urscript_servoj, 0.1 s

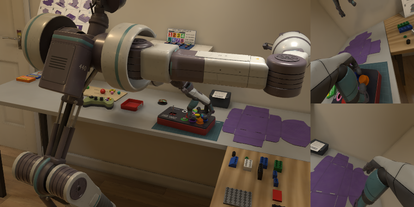R joints 122 84 -90 95 77 -60 23, 714 -635 282, 0 1 -100, 99 -16 0, 119, tips 21 -14 152, 30 130 154, 6 130 155. L joints 96 10 -90 105 40 -67 50, 576 -286 64, 1 0 -100, -65 76 0, 19, tips 24 -30 133, 25 -86 135, 9 -54 92. Torso joints 439. Base. Camera -881 -785 729, 83 43 -36, 48 -88 5
servoj([2.1294, 1.4664, -1.5733, 1.6508, 1.3525, -1.0486, 0.4035]) # right
rq_move(0) # right
set_thumb([0.021, -0.014, 0.152]) # right
set_index([0.030, 0.130, 0.154]) # right
set_middle([0.006, 0.130, 0.155]) # right
servoj([1.6681, 0.1718, -1.5717, 1.8268, 0.7024, -1.1632, 0.8814]) # left
rq_move(214) # left
set_thumb([0.024, -0.030, 0.133]) # left
set_index([0.025, -0.086, 0.135]) # left
set_middle([0.009, -0.054, 0.092]) # left
set_torso([0.439])
set_base([0.000, 0.000, 0.0000])

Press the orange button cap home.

servoj([2.1302, 1.4662, -1.5727, 1.6505, 1.3526, -1.0496, 0.4033]) # right
servoj([1.6779, 0.1985, -1.5797, 1.8762, 0.7014, -1.1760, 0.9037]) # left
rq_move(213) # left
set_middle([0.009, -0.055, 0.093]) # left
set_base([0.000, 0.000, 0.0001])
